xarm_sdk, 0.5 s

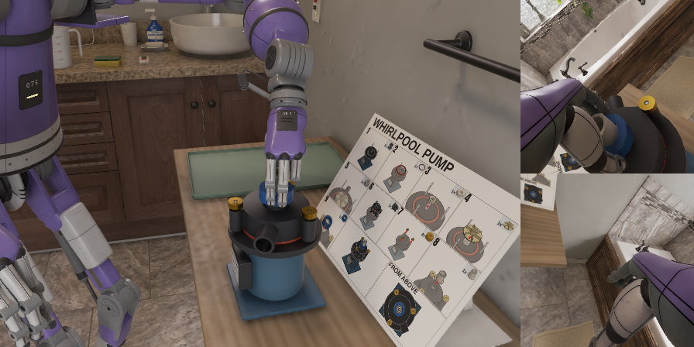R 392 -344 222, 0 0 -100, 100 0 0, 96, tips 15 -12 123, 21 106 124, 4 106 125, -13 107 122. L 543 59 214, 0 0 -100, -41 91 0, 56, tips 16 -11 124, 24 -81 126, 6 -81 126, -10 -43 56. Base. Camera 828 -572 596, -40 80 -45, 89 45 1
right.set_servo_cartesian([391.6, -344.4, 221.8, 180.0, 0.0, 90.0])
right.set_gripper_position(850)
right.move_thumb(15.0, -12.0, 123.1)
right.move_index(21.1, 105.6, 124.2)
right.move_middle(4.0, 106.3, 125.3)
right.move_ring(-12.5, 106.7, 121.6)
left.set_servo_cartesian([542.8, 59.4, 214.4, 179.8, -0.1, -155.5])
left.set_gripper_position(493)
left.move_thumb(15.6, -10.7, 124.5)
left.move_index(24.0, -81.3, 125.5)
left.move_middle(6.0, -81.3, 125.8)
left.move_ring(-10.2, -42.8, 55.9)
base.move(0.0, 0.0, 0.0)

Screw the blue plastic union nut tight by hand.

right.set_servo_cartesian([391.4, -344.5, 221.7, 180.0, 0.0, 90.0])
left.set_servo_cartesian([542.1, 59.4, 214.4, 179.8, 0.1, -129.8])
left.set_gripper_position(550)
left.move_thumb(15.6, -8.3, 124.5)
left.move_index(24.0, -84.6, 125.5)
left.move_middle(6.0, -84.9, 125.8)
left.move_ring(-10.2, -41.7, 60.4)
base.move(0.0, 0.1, 0.0)
